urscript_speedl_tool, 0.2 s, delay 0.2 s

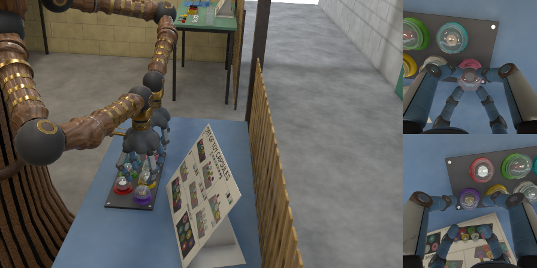R -166 828 1198, 0 100 0, 81 0 58, 80, tips 0 -50 179, 50 0 179, 0 50 179, -49 0 179. L -154 879 1468, 0 100 0, -74 -1 68, 45, tips 0 32 179, 33 0 179, 0 -33 179, -33 0 178. Base. Camera 950, 2 49 87, 100 -5 0

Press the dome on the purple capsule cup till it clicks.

speedl(in_tool([0.002, -0.003, 0.000, 0.00, 0.00, 0.00]), a=5) # right
rq_move(151) # right
set_thumb([0.000, 0.000, 0.000]) # right
set_index([0.000, 0.000, 0.000]) # right
set_middle([0.000, 0.000, 0.000]) # right
set_ring([0.000, 0.000, 0.000]) # right
speedl(in_tool([0.000, 0.000, 0.000, 0.00, 0.00, 0.00]), a=5) # left
rq_move(215) # left
set_thumb([0.000, 0.000, 0.000]) # left
set_index([0.000, 0.000, 0.000]) # left
set_middle([0.000, 0.000, 0.000]) # left
set_ring([0.000, 0.000, 0.000]) # left
set_base([0.000, 0.000, 0.00])
